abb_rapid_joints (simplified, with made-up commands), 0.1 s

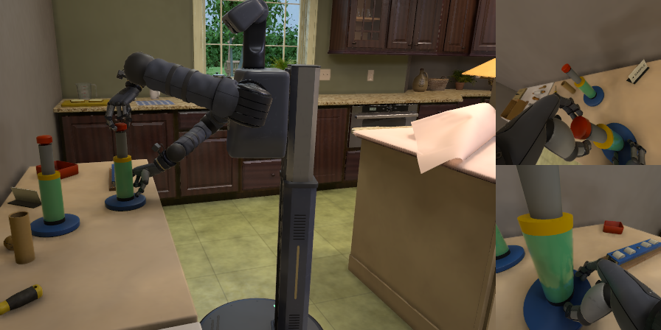R joints 40 50 -80 120 -5 -63 128, 491 -123 34, 33 49 -81, 88 -47 8, 55, tips 21 18 124, 24 89 126, 9 87 123, -10 41 64, -22 40 58. L joints 106 -12 -95 71 81 -114 132, 508 -89 296, 0 1 -100, -57 -82 -1, 47, tips 15 -16 124, 24 -78 125, 6 -77 125, -10 -40 66, -21 -39 59. Torso joints 690. Base. Camera 109 1299 546, -4 -96 -27, -100 3 2
T_ROB_R: MoveAbsJ [39.8,49.5,-80.2,120.0,-5.4,-63.2,127.6], v10, fine, tool0;
T_ROB_R: g_MoveTo 55.2;
T_ROB_R: Set_thumb [20.8,17.7,123.8];
T_ROB_R: Set_index [23.8,89.4,125.5];
T_ROB_R: Set_middle [8.9,86.6,123.3];
T_ROB_R: Set_ring [-9.9,40.7,64.2];
T_ROB_R: Set_little [-21.5,39.5,58.5];
T_ROB_L: MoveAbsJ [106.3,-12.0,-95.1,71.1,81.2,-114.0,131.8], v10, fine, tool0;
T_ROB_L: g_MoveTo 46.6;
T_ROB_L: Set_thumb [15.2,-15.7,124.5];
T_ROB_L: Set_index [23.8,-77.6,125.3];
T_ROB_L: Set_middle [6.4,-76.9,125.1];
T_ROB_L: Set_ring [-9.8,-40.4,66.2];
T_ROB_L: Set_little [-21.2,-39.0,59.5];
Set_torso [689.6];
Set_base [0.0,0.0,0.0];

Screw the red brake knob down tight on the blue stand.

T_ROB_R: MoveAbsJ [39.4,48.7,-80.8,118.1,-4.4,-62.2,127.4], v150, fine, tool0;
T_ROB_R: g_MoveTo 69.4;
T_ROB_R: Set_thumb [14.6,4.9,124.2];
T_ROB_R: Set_index [23.8,88.8,125.5];
T_ROB_R: Set_middle [6.5,88.7,125.3];
T_ROB_R: Set_ring [-9.9,40.8,63.6];
T_ROB_R: Set_little [-21.0,39.6,57.8];
T_ROB_L: MoveAbsJ [106.3,-10.8,-94.9,72.4,80.6,-112.6,129.7], v60, fine, tool0;
T_ROB_L: g_MoveTo 36.9;
T_ROB_L: Set_thumb [15.1,-20.6,124.5];
T_ROB_L: Set_index [23.8,-72.7,125.3];
T_ROB_L: Set_middle [6.4,-71.9,125.1];
T_ROB_L: Set_ring [-9.8,-40.4,66.0];
T_ROB_L: Set_little [-21.0,-38.9,59.5];
Set_torso [688.6];
